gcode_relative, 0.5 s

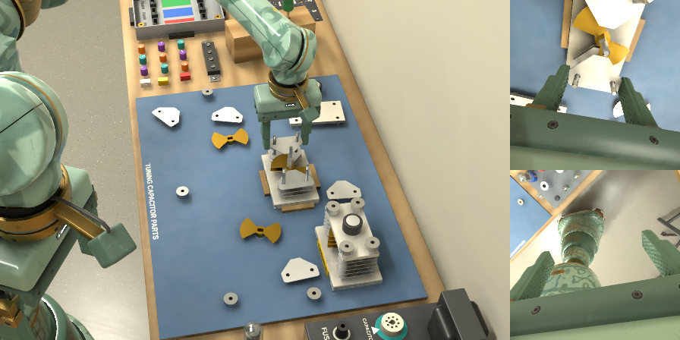R 385 -220 1308, -1 0 -100, 0 -100 0, 110. L 435 401 939, 0 0 -100, -89 -46 0, 61. Base. Camera 663 -512 1864, -20 65 -73, 95 30 0

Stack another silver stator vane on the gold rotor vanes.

T2 G91 G1 X0.6 Y0.2 Z-16.5 A0.0 B0.0 C0.0 S51.2
